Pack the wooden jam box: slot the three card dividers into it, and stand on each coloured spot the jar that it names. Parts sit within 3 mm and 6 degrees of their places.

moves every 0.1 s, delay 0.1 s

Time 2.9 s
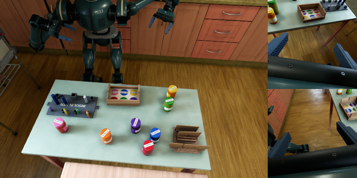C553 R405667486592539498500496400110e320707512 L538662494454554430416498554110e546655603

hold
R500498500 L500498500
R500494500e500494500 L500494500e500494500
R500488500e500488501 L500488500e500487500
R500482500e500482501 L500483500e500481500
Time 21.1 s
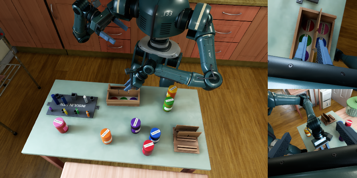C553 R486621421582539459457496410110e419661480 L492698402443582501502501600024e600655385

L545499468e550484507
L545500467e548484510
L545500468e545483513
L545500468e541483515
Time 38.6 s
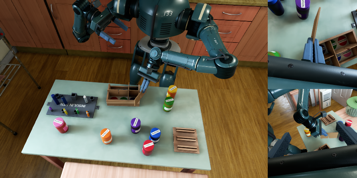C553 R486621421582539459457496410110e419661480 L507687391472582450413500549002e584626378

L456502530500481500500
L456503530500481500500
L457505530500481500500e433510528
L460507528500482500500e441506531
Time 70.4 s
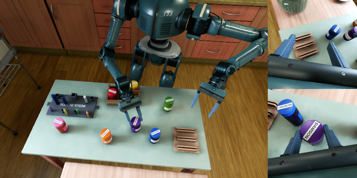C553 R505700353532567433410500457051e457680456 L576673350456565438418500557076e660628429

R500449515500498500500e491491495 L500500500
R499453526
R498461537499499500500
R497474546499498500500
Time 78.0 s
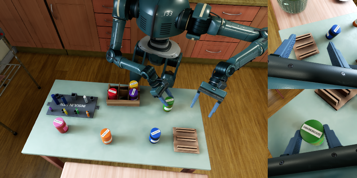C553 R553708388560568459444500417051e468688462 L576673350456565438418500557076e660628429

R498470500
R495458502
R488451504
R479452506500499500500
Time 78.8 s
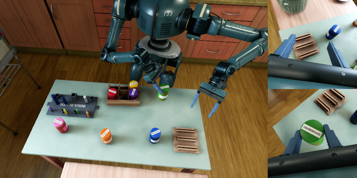C553 R538678392561568460445500417051e456681458 L576673350456565438418500557076e660628429

R447489516500499500500
R446494515
R445498515500499500500
R445500515
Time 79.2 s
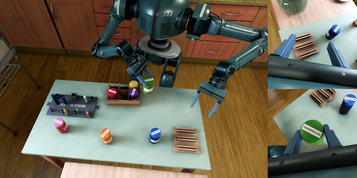C553 R516674398561568460446500416051e441679469 L576673350456565438418500557076e660628429

R445501516500499500500e471496538
R446502515
R445503515500499500500
R445505515
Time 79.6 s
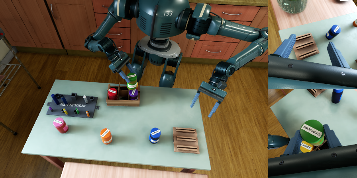C553 R494675404562568461447500415051e429677484 L576673350456565438418500557076e660628429

R449507514
R456508512500499500500
R469508509
R481506505
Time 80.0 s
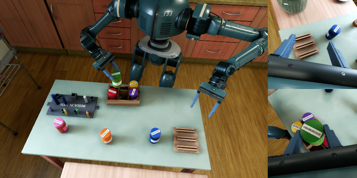C553 R474678410563568462448500415051e423673497 L576673350456565438418500557076e660628429

R491503502
hold
hold
hold
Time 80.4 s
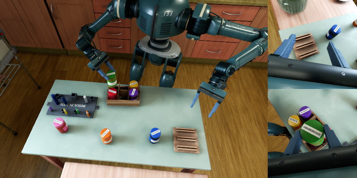C553 R470679411562568462448500415051e423673499 L576673350456565438418500557076e660628429

R506499497
R512499493
R520500488e510509482
R526500484
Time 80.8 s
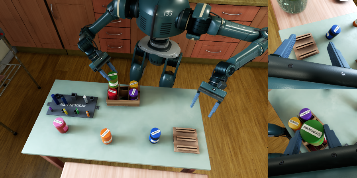C553 R475680408562568462448500415051e425674494 L576672350456565438418500557076e660628429

R527503483
R524506485
R516510490
R510511494
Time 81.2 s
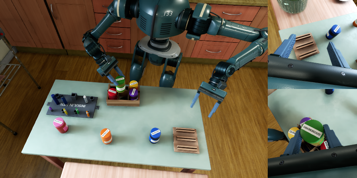C553 R485682402562568462448500415051e429678487 L576673350456565438418500557076e660628429

R505513497
R503514498
R501515499
R500516500
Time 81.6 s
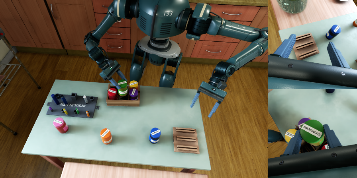C553 R486688401562568462448500415051e431680488 L576673350456565438418500557076e660628429

R500520501
R500525501
R500527500
R500527500
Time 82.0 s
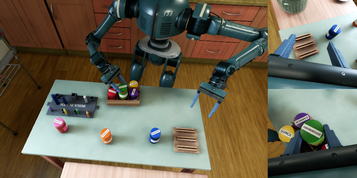C553 R486698401562568462448500415051e433682491 L576673350456565438418500557076e660628429

R499521500
R499514500
R500509500
R500507500
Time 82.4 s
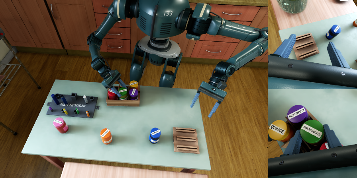C553 R486705401562568462448500415051e434684493 L576673350456565438418500557076e660628429

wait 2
R499501501
hold
R500502501500500499510
hold
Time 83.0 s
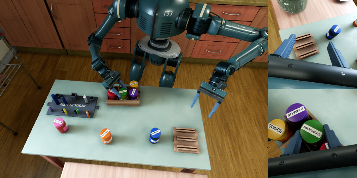C553 R486706401562568462448500415051e434684493 L576673350456565438418500557076e660628429

hold
hold
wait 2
R499494500
R500486499501501500515
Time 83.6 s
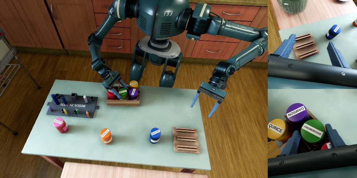C553 R487706401563568462448500415061e434684493 L576673350456565438418500557076e660628429

R502472497500502500500e498497490
R506462492500504500500e500496483
R516465478500508500500
R525474463500511500500
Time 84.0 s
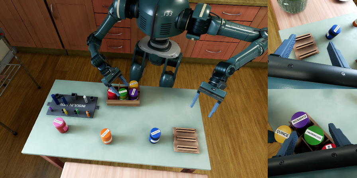C553 R488694399561568459444500417076e434682486 L576672350456565438418500557076e660628429

R532485455500512499500
R533491452499512499500
R533496452499512500500
R533499452500513500500
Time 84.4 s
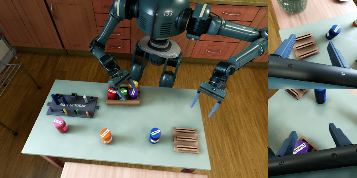C553 R501688380554568450431500427076e445682468 L576673350456565438418500557076e660628429

R533501452500513500500e539497464
R533503453499513500500
R532506453499513500500
R531510454499513500500
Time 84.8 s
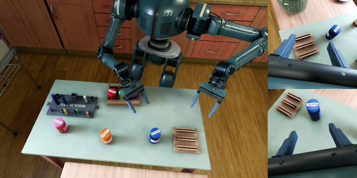C553 R515689361544568441419500441076e462680454 L576672350456565438418500557076e660628429

R529514457499512500500e535486474
R525517464500510500500e523481476
R517516474500508500500e511481482
R509513485499505500500e504487489
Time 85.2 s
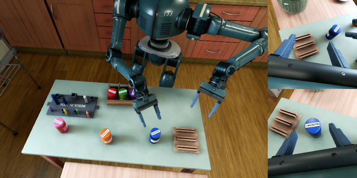C553 R526694344534568435411500454076e472672444 L576673350456565438418500557076e660628429

R503508494e500494496
R500503498500501500500
hold
hold
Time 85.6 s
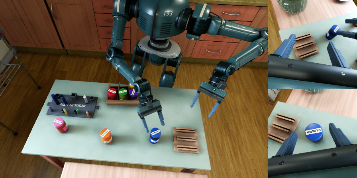C553 R528697342532567433410500457076e472671442 L576672350456565438418500557076e660628429

R501503498
R503507496e500496497
R504513494e501494495
R503517493e503495496
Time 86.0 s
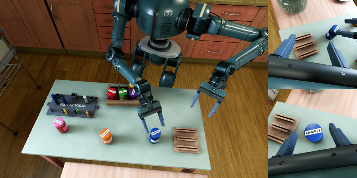C553 R529699340532567433410500457076e473669441 L576673350456565438418500557076e660628429

R503519496e503497498
R501517498e499496498
R500513499
R499508500500500500460
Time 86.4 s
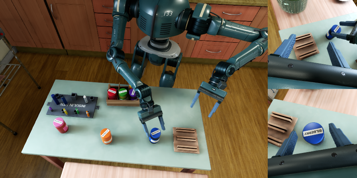C553 R530706339532567433410500457076e473668440 L576672350456565438418500557076e660628429

R500505501500500500460
R500503500500500500460
R500501500500500500460
R500500500500500500460
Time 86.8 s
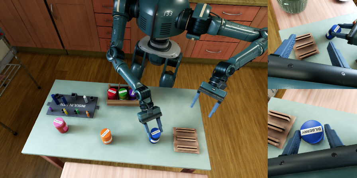C553 R530708339532567433410500457052e474668440 L576672350456565438418500557076e660628429

R500500500500500500490
R500500500500500500490
R500500500500500500490
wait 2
R500494500
R500485501500499500500
R499468503499498500500
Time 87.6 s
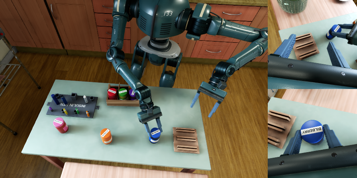C553 R529706339532567433410500457052e473668440 L576673350456565438418500557076e660628429

R496456508499497500500
R490450517500496500500
R484453526500496499500
R479460535500496499500
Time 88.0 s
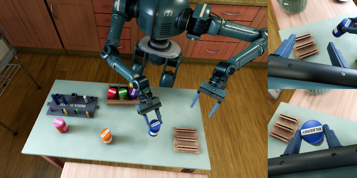C553 R525687345535567435412500453052e462664441 L576673350456565438418500557076e660628429

R475470542500495500500
R472478546500495500500
R471484548500495500500
R471490550500496500500
